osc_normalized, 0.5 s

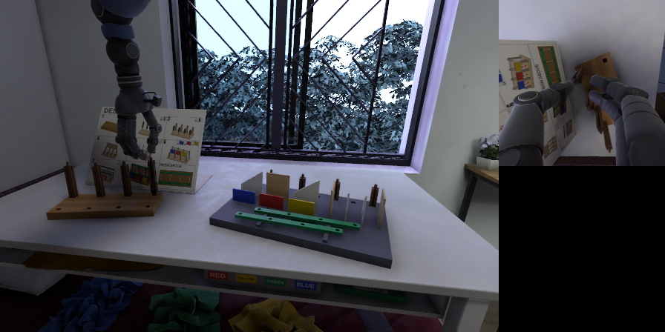R 732 -79 171, 11 -2 -99, -99 2 -11, 27, tips 0 -25 176, 15 24 178, -15 24 178. Base. Camera 147 -626 367, 89 34 -31, 36 -93 1

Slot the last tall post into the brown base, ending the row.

[-0.046, -0.011, -0.069, 0.009, -0.108, 0.005, 0.65, 0.000, 0.000, 0.000, 0.000, 0.000, 0.000, 0.000, 0.000, 0.000, 0.000, 0.000, 0.000]
